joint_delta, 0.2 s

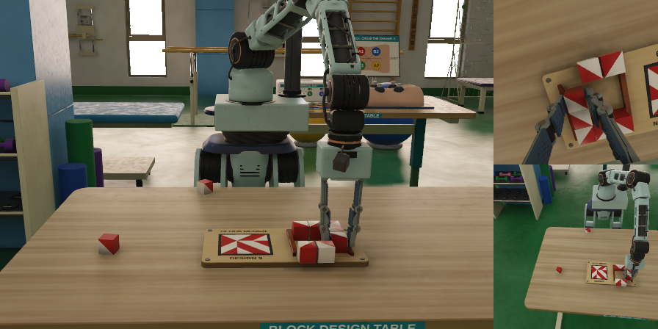R joints -26 61 -20 71 22 51 2, 629 151 45, 1 -1 -100, 0 -100 1, 37. Torso joints 375. Base. Camera 1600 -66 446, -97 3 -26, 3 100 1

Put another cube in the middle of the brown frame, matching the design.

R498486498503496511502500
